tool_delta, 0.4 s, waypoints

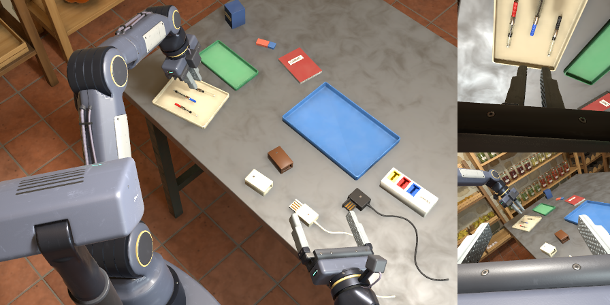R 137 1045 520, -24 7 97, 92 33 20, 110. L -136 1233 1017, 25 97 0, 39 -10 92, 17. Camera 2158, -3 84 54, 100 4 0

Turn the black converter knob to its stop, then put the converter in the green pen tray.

R500500500500500500500 L503533540513524511500
